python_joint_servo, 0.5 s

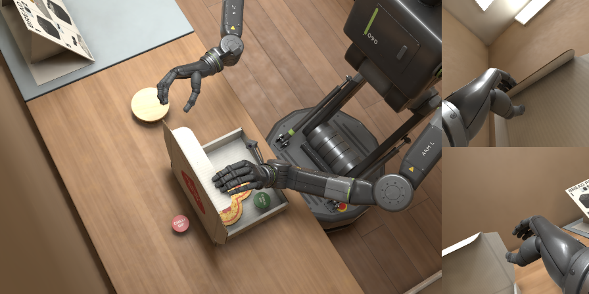R joints 48 57 -67 110 -33 -46 161, 587 -219 232, 76 59 -28, 65 -66 37, 45, tips 15 17 124, 21 76 125, 4 77 125, -12 78 122, -27 79 109. L joints 61 17 -92 71 -78 -76 131, 642 31 256, 99 -13 7, 7 -1 -100, 44, tips 15 -17 124, 21 -77 126, 4 -77 126, -12 -77 121, -28 -79 109. Torso joints 308. Base. Camera 968 343 1464, -30 -29 -91, -80 60 7
right.servo_j([0.836, 0.992, -1.177, 1.919, -0.571, -0.810, 2.814])
right.gripper.move(0.045)
right.move_thumb(0.015, 0.017, 0.124)
right.move_index(0.021, 0.076, 0.125)
right.move_middle(0.004, 0.077, 0.125)
right.move_ring(-0.012, 0.078, 0.122)
right.move_little(-0.027, 0.079, 0.109)
left.servo_j([1.073, 0.304, -1.608, 1.237, -1.355, -1.333, 2.289])
left.gripper.move(0.044)
left.move_thumb(0.015, -0.017, 0.124)
left.move_index(0.021, -0.077, 0.126)
left.move_middle(0.004, -0.077, 0.126)
left.move_ring(-0.012, -0.077, 0.121)
left.move_little(-0.028, -0.079, 0.109)
torso.move(0.308)
base.move(0.000, 0.000, 0.000)

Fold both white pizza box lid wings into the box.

right.servo_j([0.835, 0.993, -1.177, 1.921, -0.573, -0.812, 2.814])
right.gripper.move(0.047)
right.move_thumb(0.015, 0.016, 0.124)
right.move_index(0.021, 0.078, 0.125)
right.move_middle(0.004, 0.078, 0.125)
right.move_ring(-0.012, 0.079, 0.122)
right.move_little(-0.027, 0.081, 0.109)
left.servo_j([1.125, 0.431, -1.506, 1.575, -1.077, -1.203, 1.991])
left.gripper.move(0.045)
left.move_thumb(0.015, -0.016, 0.124)
left.move_index(0.021, -0.076, 0.126)
left.move_middle(0.004, -0.076, 0.125)
left.move_ring(-0.012, -0.078, 0.121)
left.move_little(-0.028, -0.080, 0.109)
